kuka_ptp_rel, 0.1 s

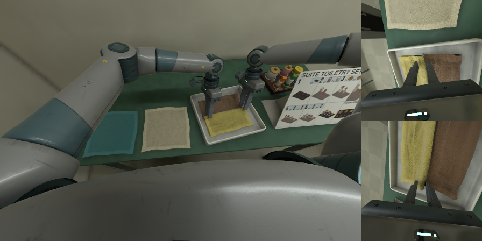R joints 94 57 -122 103 99 -79 -55, 462 -405 51, -37 -4 -93, 92 11 -37, 27. L joints 79 -9 -102 76 -77 77 0, 437 -202 50, -37 -5 -93, 92 12 -37, 25. Torso joints 741. Base. Head -7 63. Camera 119 -11 645, 45 -5 -89, -12 -99 0

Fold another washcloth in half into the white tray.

R: PTP_REL {A1 0.93, A2 0.67, A3 0.39, A4 1.08, A5 -0.15, A6 -0.42, A7 0.50}
R: GRIP(31.3)
L: PTP_REL {A1 0.97, A2 0.23, A3 0.25, A4 1.24, A5 -0.11, A6 0.14, A7 1.13}
L: GRIP(30.9)
